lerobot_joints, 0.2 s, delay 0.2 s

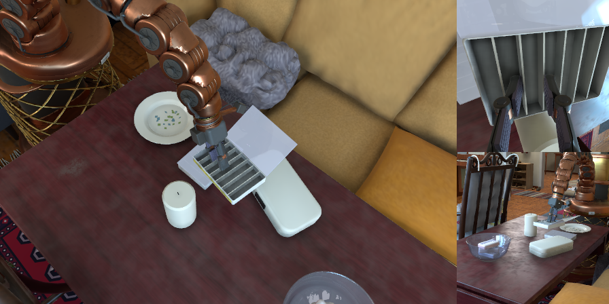R joints -21 17 12 16 -27 14 -64, 754 53 122, 36 -6 -93, 92 -16 37, 27. Torso joints 364. Camera 1020 -290 873, -30 43 -85, 75 66 6
{"j1.pos": -21.0, "j2.pos": 16.6, "j3.pos": 12.4, "j4.pos": 16.3, "j5.pos": -27.2, "j6.pos": 14.4, "j7.pos": -64.4, "grip.pos": 28, "t1.pos": 364.0}

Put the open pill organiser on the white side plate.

{"j1.pos": -16.8, "j2.pos": 12.6, "j3.pos": 7.6, "j4.pos": 23.0, "j5.pos": -29.6, "j6.pos": 11.6, "j7.pos": -52.3, "grip.pos": 0, "t1.pos": 364.1}
